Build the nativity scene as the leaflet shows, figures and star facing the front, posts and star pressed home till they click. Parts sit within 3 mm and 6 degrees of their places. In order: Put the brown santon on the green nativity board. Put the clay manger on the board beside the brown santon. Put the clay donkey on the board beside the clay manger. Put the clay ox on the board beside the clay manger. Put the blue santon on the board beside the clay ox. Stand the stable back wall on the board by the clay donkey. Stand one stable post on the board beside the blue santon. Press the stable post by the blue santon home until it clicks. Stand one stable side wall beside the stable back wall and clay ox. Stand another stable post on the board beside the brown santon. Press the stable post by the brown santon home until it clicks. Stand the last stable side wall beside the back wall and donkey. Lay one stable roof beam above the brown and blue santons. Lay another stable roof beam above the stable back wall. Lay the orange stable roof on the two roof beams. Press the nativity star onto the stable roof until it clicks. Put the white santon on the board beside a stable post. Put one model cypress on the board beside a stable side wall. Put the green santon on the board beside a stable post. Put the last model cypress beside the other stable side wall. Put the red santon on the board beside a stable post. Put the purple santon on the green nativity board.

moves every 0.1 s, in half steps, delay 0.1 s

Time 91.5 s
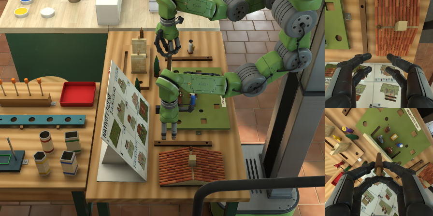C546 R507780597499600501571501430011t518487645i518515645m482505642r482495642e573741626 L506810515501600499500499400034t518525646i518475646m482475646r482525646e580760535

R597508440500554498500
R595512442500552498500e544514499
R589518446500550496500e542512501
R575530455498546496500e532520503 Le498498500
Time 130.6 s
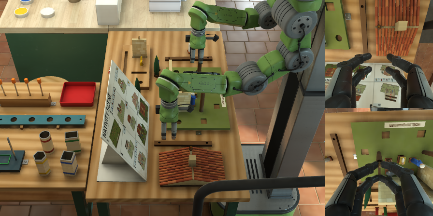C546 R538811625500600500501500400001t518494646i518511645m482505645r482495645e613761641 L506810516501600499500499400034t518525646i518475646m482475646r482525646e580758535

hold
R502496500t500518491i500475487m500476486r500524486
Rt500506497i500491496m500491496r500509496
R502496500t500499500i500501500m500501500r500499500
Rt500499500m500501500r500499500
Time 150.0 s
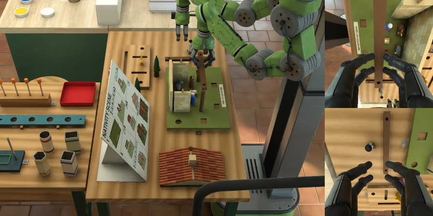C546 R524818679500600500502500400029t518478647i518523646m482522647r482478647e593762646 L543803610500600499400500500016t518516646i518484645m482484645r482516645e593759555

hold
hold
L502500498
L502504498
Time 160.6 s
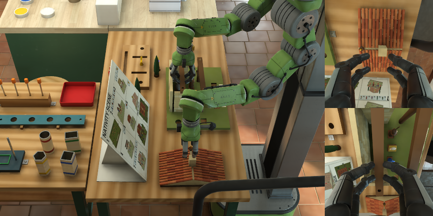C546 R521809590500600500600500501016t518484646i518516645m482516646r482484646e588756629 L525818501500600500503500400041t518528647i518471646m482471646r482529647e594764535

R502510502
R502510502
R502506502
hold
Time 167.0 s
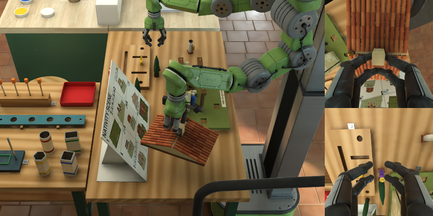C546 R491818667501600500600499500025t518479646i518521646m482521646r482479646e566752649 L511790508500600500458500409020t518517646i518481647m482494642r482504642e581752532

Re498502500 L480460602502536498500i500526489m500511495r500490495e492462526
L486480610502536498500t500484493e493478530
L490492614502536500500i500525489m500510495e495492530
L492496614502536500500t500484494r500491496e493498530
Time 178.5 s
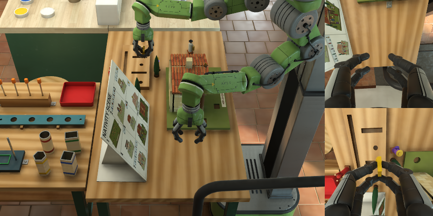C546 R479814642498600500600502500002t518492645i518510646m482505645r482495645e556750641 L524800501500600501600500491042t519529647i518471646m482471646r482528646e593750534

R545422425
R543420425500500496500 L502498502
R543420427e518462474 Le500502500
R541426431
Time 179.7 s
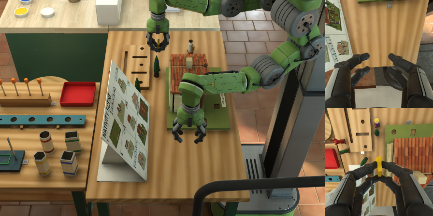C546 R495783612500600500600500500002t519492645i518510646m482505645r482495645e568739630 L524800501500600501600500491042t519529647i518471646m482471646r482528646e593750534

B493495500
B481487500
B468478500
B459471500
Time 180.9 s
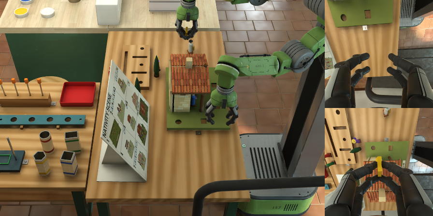C546 R526783634500600500600500500002t518492645i518510646m482505645r482495645e598739651 L555800522500600500600500491042t519529647i518471646m482471646r482528646e622751555

hold
hold
hold
hold
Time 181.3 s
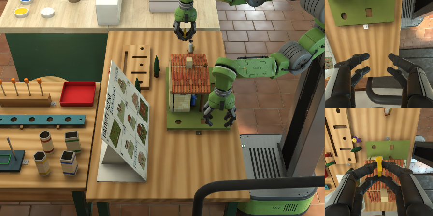C546 R525783633500600500600500500002t518492645i518510646m482505645r482495645e598739651 L554800522500600501600500491042t519529647i518471646m482471646r482528646e622750555

hold
hold
hold
R514498480
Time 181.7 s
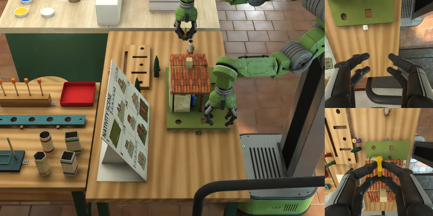C546 R525783633500600500600500500002t518492645i518510646m482505645r482495645e598739651 L554800522500600501600500491042t519529647i518471646m482471646r482528646e622750555

R529496461
R541496439
R547496425
R550496417
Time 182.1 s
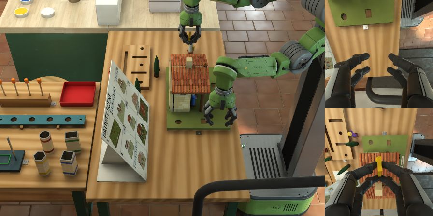C546 R531783623500600500600500500002t518492645i518510646m482505645r482495645e600740649 L554800522500600500600500491042t519529647i518471646m482471646r482528646e622750555

R548498417
R545498423
R541498433
R535498443
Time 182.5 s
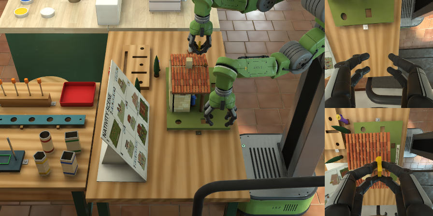C546 R540783606500600501600500500002t518492645i518510646m482505645r482495645e604741643 L554800522500600501600500491042t519529647i518471646m482471646r482528646e622750555

R531496453498498500500
R525496464
R518498476
hold
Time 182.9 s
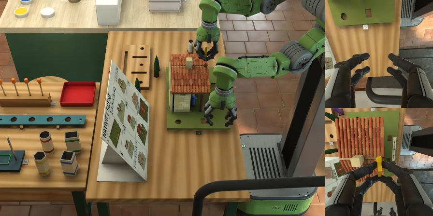C546 R545782596499600500600501501002t519492645i518510646m482505645r482495645e606742640 L554800522500600501600500491042t519529647i518471646m482471646r482528646e622750555

R504498498
hold
hold
R502500504498500494500
R500500506498500490500
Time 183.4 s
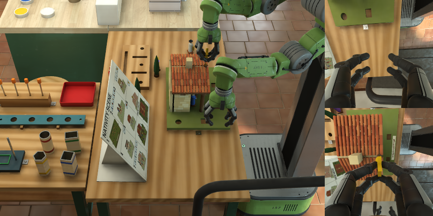C546 R546782595500600500600500501002t518492645i518510646m482505645r482495645e606742639 L554800522500600501600500491042t519529647i518471646m482471646r482528646e622750555

R500502504498500492500
R502504502e494492500
hold
R502500502
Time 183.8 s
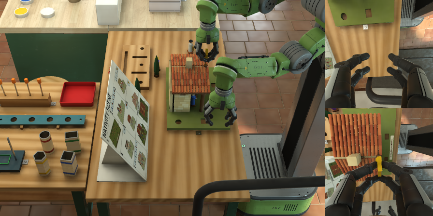C546 R546783595505600499600495501002t519492645i518510646m482505645r482495645e604740639 L554800522500600501600500491042t519529647i518471646m482471646r482528646e622750555

hold
hold
hold
R502500502
R502504502
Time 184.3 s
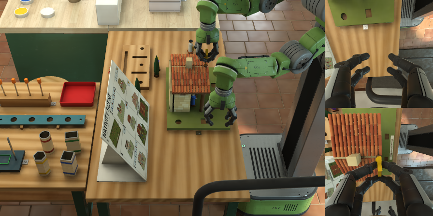C546 R546783595505600499600495501002t519492645i518510646m482505645r482495645e604740639 L554800522500600501600500491042t519529647i518471646m482471646r482528646e622750555

R504508504
R504510504
R502510502502500500500
R502512502
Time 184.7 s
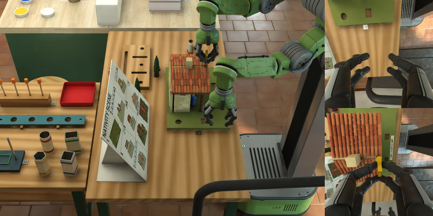C546 R546785595505600499600495501002t518492645i518510646m482505645r482495645e604741639 L554800522500600501600500491042t519529647i518471646m482471646r482528646e622750555

R502512502
R502512502
R502512502
R502512502
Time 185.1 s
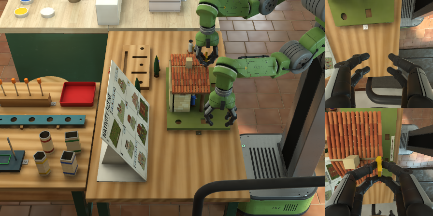C546 R546788595505600500600495501002t518492645i518510646m482505645r482495645e604742639 L554800522500600501600500491042t519529647i518471646m482471646r482528646e622750555

R502508502
R502512502
R502516502
R502518504
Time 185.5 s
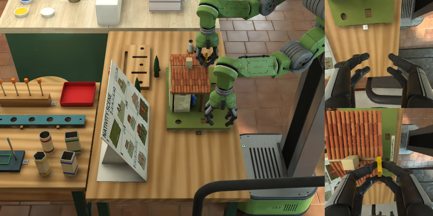C546 R546788595505600500600495501002t518492645i518510646m482505645r482495645e604743639 L554800522500600501600500491042t519529647i518471646m482471646r482528646e622750555

R502520504
hold
hold
R502516504t500510496i500484493m500485493r500515493
Rt500500501i500499500m500499500r500501500
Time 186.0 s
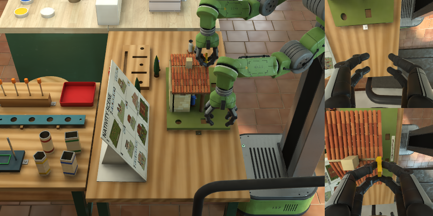C546 R546789595505600500600495501002t518492645i518510645m482505645r482495645e604743639 L554800522500600501600500491042t519529647i518471646m482471646r482528646e622750555

Rt500499500i500501500m500501500r500499500
R502514504t500498500i500501500m500501500r500499500
Rt500498499i500500499m500501499r500499499
Rt500498499i500500499m500502499r500498499
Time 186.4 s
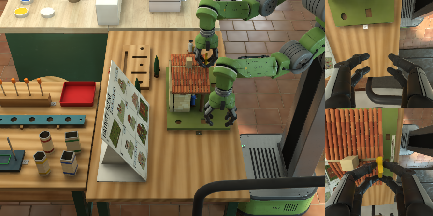C546 R546790595505600500600495501010t518489646i518515646m482507646r482493646e604744639 L554800522500600501600500491042t519529647i518471646m482471646r482528646e622750555

Rt500491500i500506500m500511500r500489500
R502500504498500500500t500489501i500509501m500512501r500488501
R502498502t500490501i500509500m500511501
R502494502t500497501i500503500m500506501r500494501
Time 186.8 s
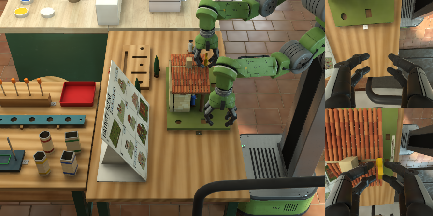C546 R546791595505600500600495501025t518480646i518521646m482517646r482483646e604744639 L554800522500600501600500491042t519529647i518471646m482471646r482528646e622750555

R504474502i500499501
R502452504t500497500i500502500m500506500r500494500
R494434518498496500500t500495500i500504500m500507500r500493500
R485432536498492500500i500504500
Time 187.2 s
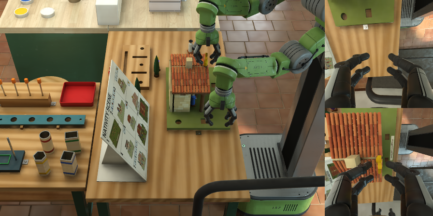C546 R546784596505600499600495501031t518476646i518524647m482523646r482478646e604742639 L554800522500600501600500491042t519529647i518471646m482471646r482528646e622750555

R471454563496486500500
R460484587492482500500
R454498599492480500500
R454500599492480500500e481502536
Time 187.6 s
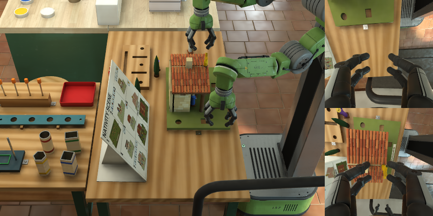C546 R539776610505600495599495512038t518473646i518527647m482527646r482473646e603735644 L554800522500600501600500491042t519529647i518471646m482471646r482528646e622750555

R454500599494480500500e475502534
R454500597494480500500
R456502597492480500500
R462512595492480500500
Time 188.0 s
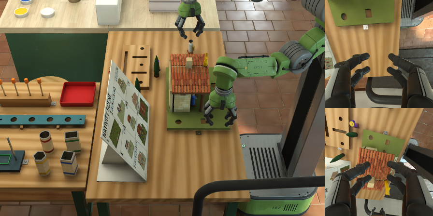C546 R529776631507599490596496527038t518473646i518527647m482527646r482473646e598734652 L554800522500600501600500491042t519529647i518471646m482471646r482528646e622750555

R480536590494478500500
R500558582494480500500
R513574576494480498500
R515576574492480500500
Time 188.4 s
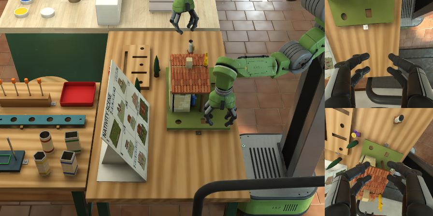C546 R525786649510598485591497542038t518473646i518527647m482527646r482473646e595736659 L554800522500600501600500491042t519529647i518471646m482471646r482528646e622750555

R515576574492480498500
R513576574494480498500
R511576574494480498500
R513576572494480498500
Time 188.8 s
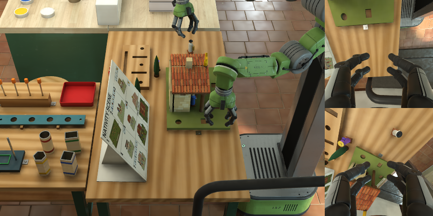C546 R528802665515597481583498555038t518473646i518527647m482527646r482473646e596742665 L554800522500600501600500491042t519529647i518471646m482471646r482528646e622750555

R513576572494480498500
R513574572494480498500
R513568568494482498500
R513562562496484498500
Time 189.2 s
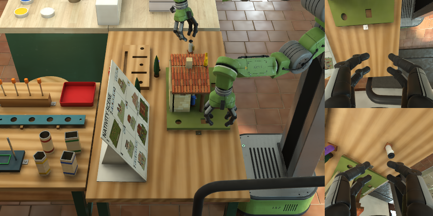C546 R531818680521595478574499567038t518473646i518527647m482527646r482473646e592746672 L554800522500600501600500491042t519529647i518471646m482471646r482528646e622750555

R509550548498488500500
R505536534500492500500
R504516518500496500500
hold
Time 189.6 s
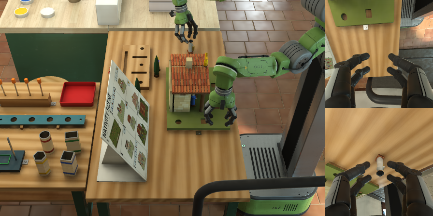C546 R532828689524595478569500573038t518473646i518527647m482527646r482473646e588747678 L554800522500600500600500491042t519529647i518471646m482471646r482528646e622750555

hold
hold
R502498500
hold
R504500502502506502500
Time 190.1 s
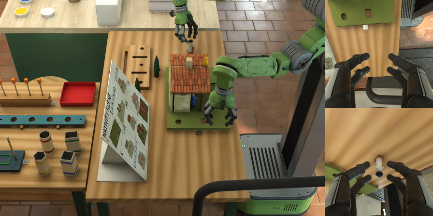C546 R533828690524595478568500573038t518473646i518527647m482527646r482473646e588747678 L554800522500600501600500491042t519529647i518471646m482471646r482528646e622750555

R506500502502510504500
R506506500502508502500
R504518500
R502536500
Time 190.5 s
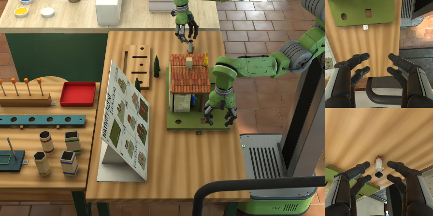C546 R533829690521595478572500569038t518473646i518527647m482527646r482473646e590749678 L554800522500600501600500491042t519529647i518471646m482471646r482528646e622750555

R502550500
R502548500
R500538500t500502500i500497500m500498500r500502500
R502524500t500508500i500492500m500492500r500508500
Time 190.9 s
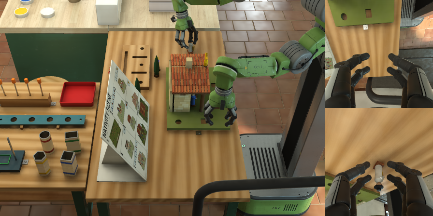C546 R533838690522595478572500569038t518473646i518527647m482527646r482473646e587751678 L554800522500600501600500491042t519529647i518471646m482471646r482528646e622750555

R502512500t500512500i500488500m500488500r500511500
Rt500512500i500488500m500488500r500511500
Rt500502499i500496499m500497499r500503499
Rt500505498i500492497m500492497r500508497
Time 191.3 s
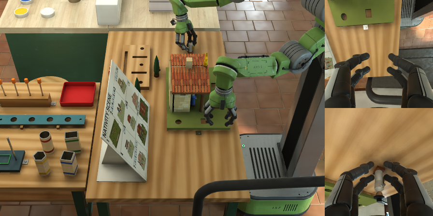C546 R533842690521595478572500569017t518484647i518517647m482517647r482482646e586752679 L554800522500600500600500491042t519529647i518471646m482471646r482528646e622750555

Rt500505497i500491496m500491496r500510496
Rt500506498i500492497
Rm500491497
hold
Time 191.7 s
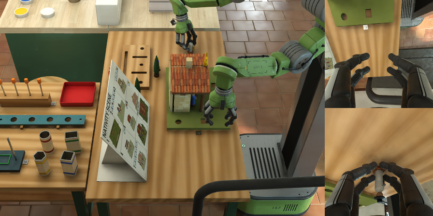C546 R533842690521595478572500569002t518490644i518508643m482516646r482484646e586752679 L554800522500600501600500491042t519529647i518471646m482471646r482528646e622750555

hold
Rt500499500
hold
R504498498
hold
R502498498
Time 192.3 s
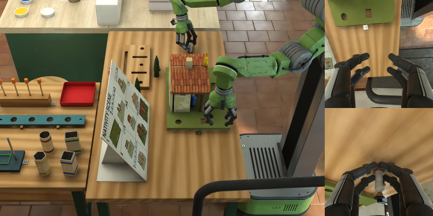C546 R533842690521595478572500569001t518490644i518506643m482516646r482484646e587752679 L554800522500600500600500491042t519529647i518471646m482471646r482528646e622750555

hold
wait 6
R506474486500502500500
R509452468500506500500
R515448438500510500500
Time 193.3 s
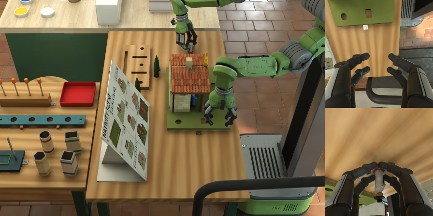C546 R533840689521595478572500569001t518490644i518506643m482516646r482484646e588752678 L554800522500600500600500491042t519529647i518471646m482471646r482528646e622750555

R522458410500514500500
R526470392498516498500
R526482388498514498500
R524488392498514498500
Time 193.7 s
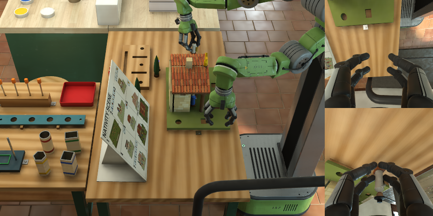C546 R537831672519596477579500562001t518490644i518506643m482516646r482484646e598754669 L554800522500600500600500491042t519529647i518471646m482471646r482528646e622750555

R522492402498514498500
R520498418496512498500
R517504434496508500500
R513514454498506500500
